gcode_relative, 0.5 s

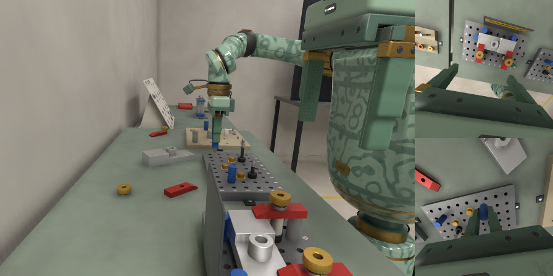R 475 -122 82, -1 -1 -100, -1 -100 1, 19. L 420 343 224, -1 -1 -100, 0 -100 1, 110. Base. Camera 582 597 269, -11 -96 -25, -99 10 6

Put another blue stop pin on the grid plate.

T1 G91 G1 X3.7 Y95.8 Z-17.1 A0.0 B0.0 C0.0 S0.0
